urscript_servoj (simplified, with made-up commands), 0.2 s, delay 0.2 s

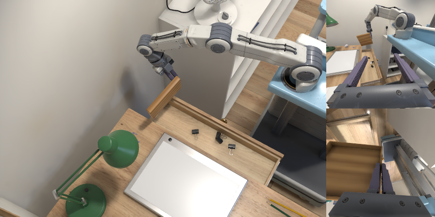R joints 69 70 47 4 93 -145, 468 -623 266, -12 49 -87, -95 18 23, 5. L joints 22 39 129 51 87 17, 521 78 412, -27 -95 -18, -96 25 13, 80. Torso joints 754. Camera 1153 -173 1630, -35 -28 -89, -54 84 -5
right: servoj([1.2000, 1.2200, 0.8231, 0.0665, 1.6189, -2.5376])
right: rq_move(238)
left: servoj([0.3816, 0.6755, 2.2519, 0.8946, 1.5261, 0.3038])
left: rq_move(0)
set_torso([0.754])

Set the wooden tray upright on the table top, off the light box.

right: servoj([1.0136, 1.0486, 1.1451, -0.2227, 1.0305, -2.3186])
right: rq_move(255)
